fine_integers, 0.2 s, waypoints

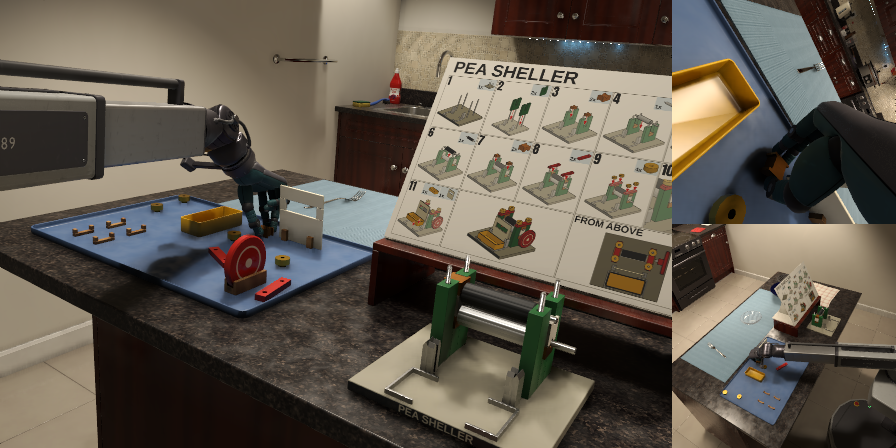R 787 368 21, 10 -28 -96, 94 35 0, 22, tips 15 23 122, 24 62 123, 7 59 124, -9 32 79, -18 32 71. Base. Camera 88 -548 381, 67 69 -29, 73 -68 7
78736,36806,2085,16423,23719,-2494,2225,1485,2312,12206,2350,6161,12268,669,5913,12358,-862,3167,7870,-1761,3215,7054,0,0,0

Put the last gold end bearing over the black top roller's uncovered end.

78728,36784,2052,16447,23724,-2455,386,1685,4112,11706,2250,5161,11968,569,5213,11958,-862,3067,7470,-1761,3215,6854,-1,25,6
